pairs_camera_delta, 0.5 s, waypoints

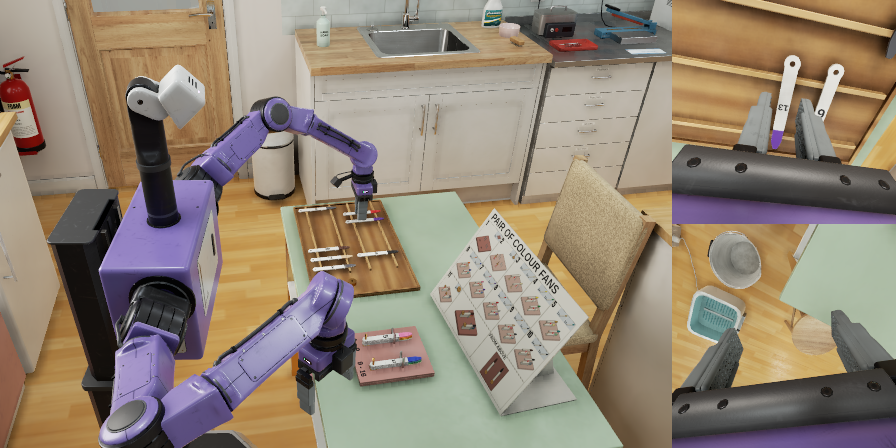R -16 294 1094, -1 83 56, 66 -42 62, 94. L 79 -35 1943, -2 83 56, -18 -55 81, 28. Base. Camera 1910, 1 -83 -56

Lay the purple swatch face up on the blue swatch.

R: position x=+0 y=+0 z=-1 | L: position x=-1 y=+16 z=+12 rotation rx=+0.2 ry=+0.5 rz=+0.1 | base forward=+0 left=+0 turn_left=+0.0
